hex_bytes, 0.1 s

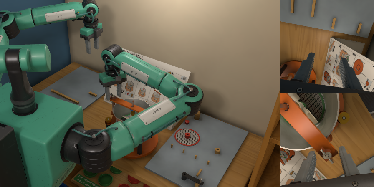R -95 893 1220, 0 100 -1, -88 0 -47, 43. L -210 785 1453, 0 100 1, 54 -1 84, 47. Base. Camera 1108, 2 58 81, 100 -3 0

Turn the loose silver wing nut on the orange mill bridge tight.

8008057FF800800800F8D800800800800800800933800800800
